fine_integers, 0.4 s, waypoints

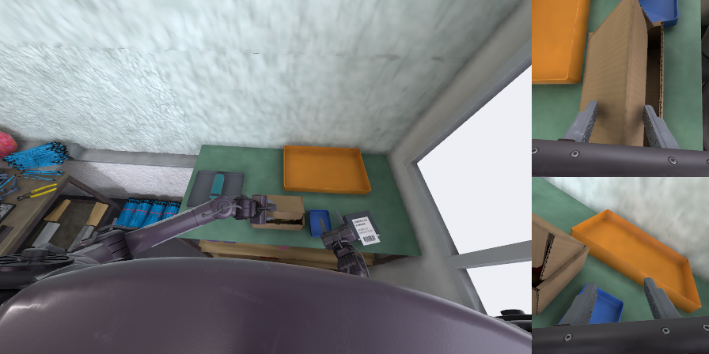R 415 -224 145, 91 17 -37, 35 -79 51, 60. L 428 22 131, 36 -45 -82, -92 -4 -38, 57. Base. Head 6 57. Camera 122 8 875, 54 6 -84, 11 -99 0
41506,-22439,14486,22587,8984,16148,5965,42827,2160,13090,20281,-21368,9334,5682,0,0,0,1103,9994

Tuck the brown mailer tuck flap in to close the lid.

42783,-25622,15027,20575,12388,14713,5964,41385,2071,11101,20267,-20791,8092,5529,6,4,0,1092,9992
